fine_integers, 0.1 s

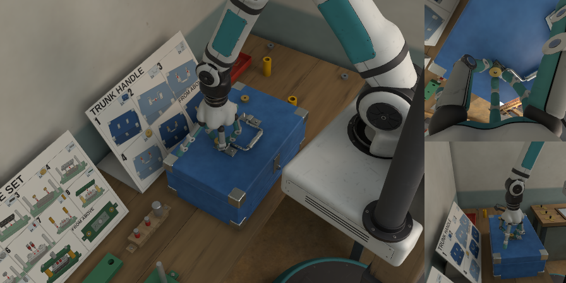R 453 103 181, 0 0 -100, -100 -1 0, 28, tips 0 -22 146, 113 -36 129, 13 18 146, -13 17 146, -112 -37 129. Base. Camera -197 744 1213, 48 -45 -75, -73 -68 -5
45322,10268,18119,-22333,22037,-19,2837,0,-2239,14632,11281,-3648,12898,1320,1812,14619,-1312,1735,14618,-11241,-3694,12942,0,0,0

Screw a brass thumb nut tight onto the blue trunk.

45411,10272,18099,-22273,22083,-23,2666,0,-2039,14632,11218,-3661,12963,1220,1712,14619,-1211,1635,14618,-11234,-3687,12951,13,2,0
